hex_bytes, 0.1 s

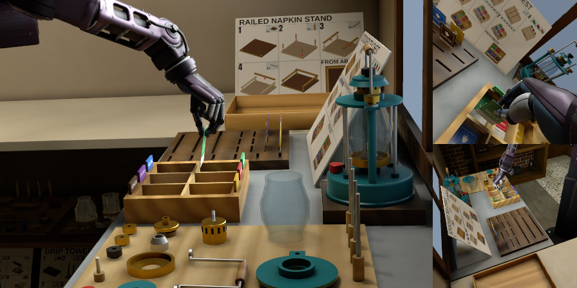R -40 317 1393, -11 99 -1, 98 11 -13, 0, tips 13 32 105, 21 44 105, 5 44 105, -9 36 48, -18 34 44. Base. Camera 1263, -1 24 97, 100 6 0

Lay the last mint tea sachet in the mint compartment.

806818847800800800FFF800800800800800800800800800800800800800800800800800800
